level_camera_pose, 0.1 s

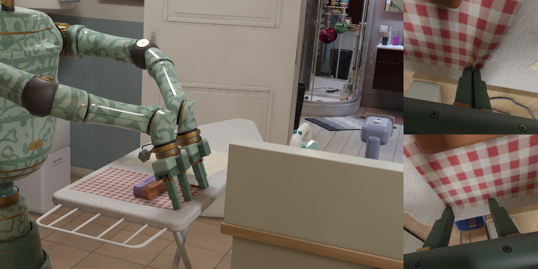R -18 543 1347, 34 93 -14, 40 0 92, 52. L 37 543 1475, 35 93 -14, 40 -1 92, 2. Base. Camera 1438, 2 26 96, 100 -6 0
R495636587534593486540500592052 L509636619535593486540499592002 B500500500

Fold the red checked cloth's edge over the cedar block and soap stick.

R496637587534593486540500592052 L509637618535593485540499592000
